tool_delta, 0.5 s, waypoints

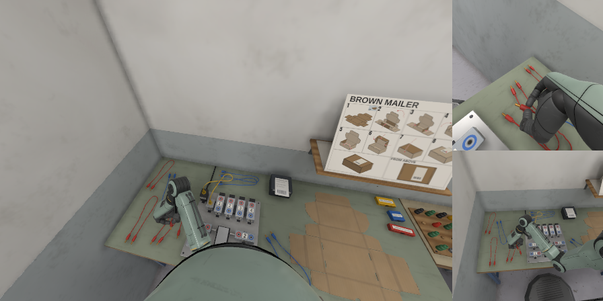R -263 806 292, 19 97 -13, -98 19 -2, 0, tips 22 42 128, 25 67 131, 8 53 76, -13 51 68. Base. Head 7 46. Camera 893, 0 72 70, 100 0 0

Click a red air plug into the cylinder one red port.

R537443453516467556500t501507497i501492496m500500500r500499500
